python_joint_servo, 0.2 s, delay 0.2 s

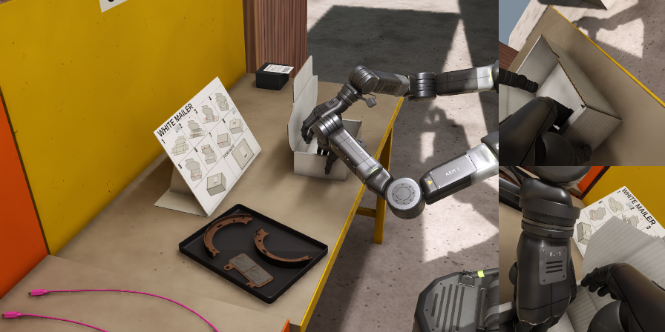R joints 78 7 -59 79 46 -70 18, 611 81 919, 16 5 -99, 74 65 16, 92, tips 15 -7 124, 21 100 125, 4 100 125, -13 100 121, -27 99 105. L joints 64 28 -42 80 76 -85 -60, 576 135 836, 20 7 -98, 2 100 8, 5, tips 15 -45 123, 20 -65 125, 4 -64 124, -13 -62 120, -27 -64 109. Torso joints 213. Base. Camera 164 1639 1810, 35 -78 -52, -92 -39 -5
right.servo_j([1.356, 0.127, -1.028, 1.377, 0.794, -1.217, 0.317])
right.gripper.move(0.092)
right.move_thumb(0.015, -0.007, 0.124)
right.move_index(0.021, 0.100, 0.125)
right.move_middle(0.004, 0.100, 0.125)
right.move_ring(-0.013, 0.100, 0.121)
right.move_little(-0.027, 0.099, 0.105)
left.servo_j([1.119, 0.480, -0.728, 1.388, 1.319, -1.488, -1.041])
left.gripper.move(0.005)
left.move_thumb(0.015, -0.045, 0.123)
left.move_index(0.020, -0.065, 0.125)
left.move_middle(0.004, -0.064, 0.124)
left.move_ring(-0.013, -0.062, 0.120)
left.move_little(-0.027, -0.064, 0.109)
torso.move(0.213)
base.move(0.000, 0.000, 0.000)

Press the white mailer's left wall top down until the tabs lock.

right.servo_j([1.356, 0.131, -1.027, 1.384, 0.795, -1.218, 0.319])
right.move_middle(0.004, 0.099, 0.125)
right.move_ring(-0.013, 0.101, 0.121)
right.move_little(-0.028, 0.100, 0.105)
left.servo_j([1.114, 0.482, -0.731, 1.390, 1.312, -1.486, -1.038])
left.gripper.move(0.000)
left.move_thumb(0.017, -0.054, 0.120)
left.move_index(0.021, -0.058, 0.123)
left.move_middle(0.004, -0.061, 0.123)
left.move_ring(-0.012, -0.060, 0.119)
left.move_little(-0.028, -0.064, 0.109)
base.move(0.050, 0.089, 0.000)
